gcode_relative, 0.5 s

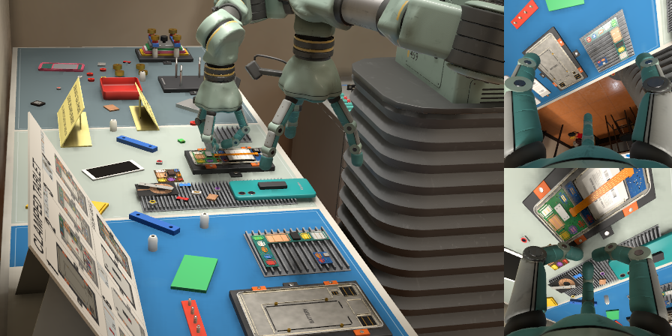R 461 -150 58, -1 0 -100, -47 88 1, 15, tips 0 -17 132, 13 7 131, -13 8 131. L 410 262 221, 0 0 -100, 0 -100 0, 142, tips 0 82 147, 71 -41 147, -71 -41 147. Base. Camera 786 1410 696, -23 -89 -39, -97 22 6

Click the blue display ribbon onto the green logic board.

T1 G91 G1 X56.7 Y56.3 Z-0.4 A0.0 B-0.4 C-1.2 S15.9
T1 M100 (thumb) 0.0 0.5 0.7
T1 M100 (index) 0.0 -0.1 0.8
T1 M100 (middle) -0.3 -0.1 0.8
T2 G91 G1 X0.0 Y1.1 Z-0.3
